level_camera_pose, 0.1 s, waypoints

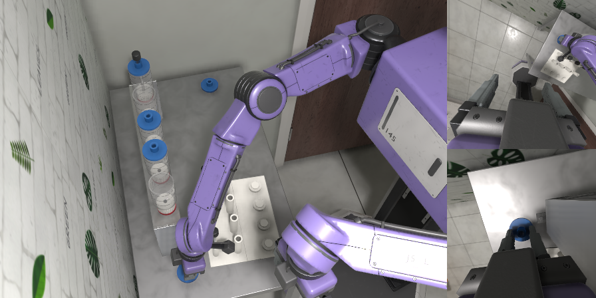R -94 1232 419, -13 99 -3, -26 -1 96, 33. L 124 836 256, 0 100 0, -44 0 90, 94. Base. Camera 2020, 0 85 53, 100 0 0
R477808355487599497474499596033 L531709314500600500456500590094 B500500500

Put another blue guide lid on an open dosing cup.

R476810355487599497474500596033
